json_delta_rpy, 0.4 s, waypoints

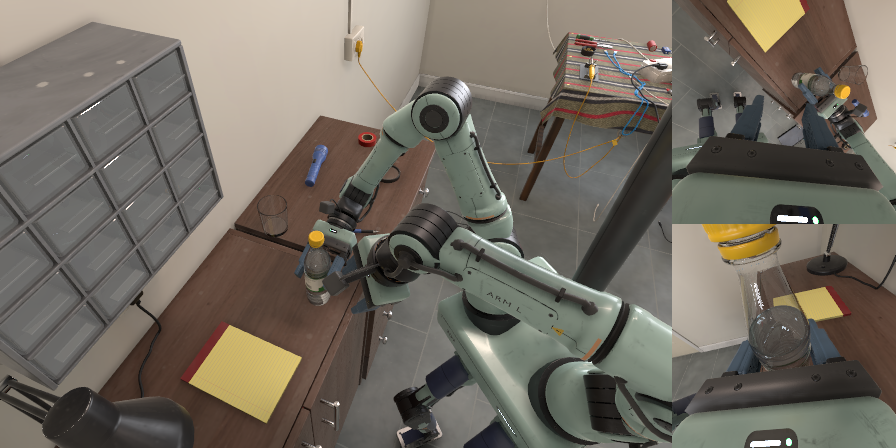R 302 -287 924, 72 61 -34, 65 -76 0, 60. L 280 -124 1096, 17 -39 -91, -13 -92 37, 55. Camera 457 218 1668, -26 -63 -74, -93 38 0

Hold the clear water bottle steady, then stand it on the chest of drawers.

{"right": {"position": {"x": -6.3, "y": 80.8, "z": 1.0}, "rotation": {"roll": 0.0, "pitch": 0.0, "yaw": 13.4}, "grip": 0.60}, "left": {"position": {"x": 3.5, "y": -70.7, "z": -13.9}, "rotation": {"roll": 13.5, "pitch": -1.4, "yaw": -13.8}}}
